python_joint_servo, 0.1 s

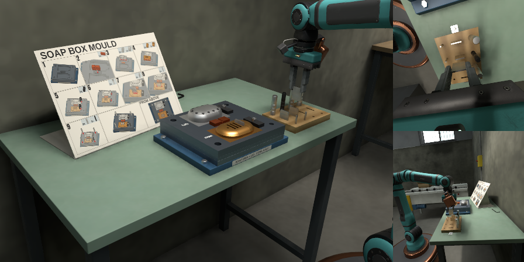R joints 21 -11 112 0 79 75, 510 -169 946, 0 -1 -100, 99 -10 0, 33. Camera -72 929 1332, 62 -66 -42, -72 -69 3
arm.servo_j([0.358, -0.193, 1.958, -0.004, 1.370, 1.314])
arm.gripper.move(0.033)

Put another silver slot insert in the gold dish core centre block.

arm.servo_j([0.197, -0.231, 1.941, 0.002, 1.427, 1.473])
arm.gripper.move(0.001)
